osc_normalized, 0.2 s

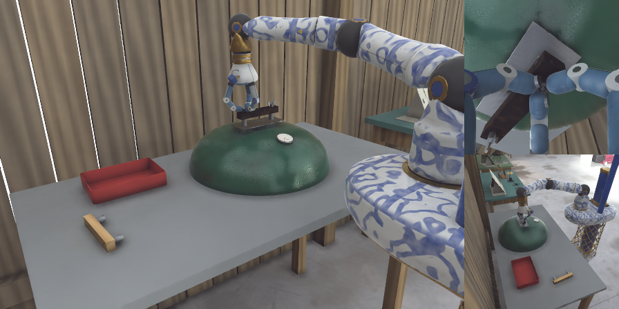R 657 57 192, -2 -2 -100, 100 9 -2, 10, tips 0 -13 130, 12 7 131, -12 4 131. Base. Camera -258 720 481, 78 -52 -36, -56 -82 -3

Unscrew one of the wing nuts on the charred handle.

[0.000, 0.000, 0.000, 0.000, 0.000, 0.000, 1.00, 0.000, 0.009, -0.003, -0.007, -0.007, -0.001, 0.006, -0.002, -0.002, 0.000, 0.000, 0.000]
